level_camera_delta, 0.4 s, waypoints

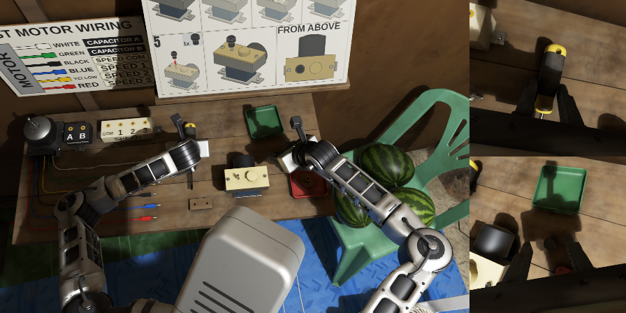R 129 1016 478, -34 82 46, 80 0 60, 50. L -127 1049 512, -5 84 54, 100 0 9, 31. Base. Camera 1860, 0 91 41, 100 0 0

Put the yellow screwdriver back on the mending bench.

R500499500 L501510501500501500490 B500500500
